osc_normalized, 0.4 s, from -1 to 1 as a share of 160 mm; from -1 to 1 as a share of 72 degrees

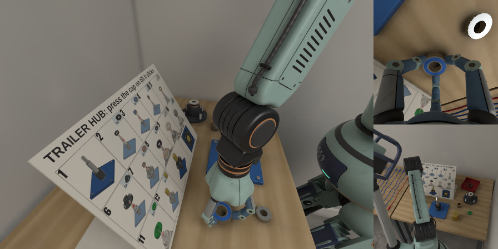R 375 242 19, 1 0 -100, -39 92 -1, 43, tips 0 -30 146, 24 14 146, -26 15 146. Base. Camera 412 484 418, 17 -81 -56, -98 -21 1

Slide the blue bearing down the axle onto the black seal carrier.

[-0.009, -0.030, 0.183, 0.000, 0.000, 0.000, 0.61, 0.000, 0.000, 0.000, 0.000, 0.000, 0.000, 0.000, 0.000, 0.000, 0.000, 0.000, 0.000]
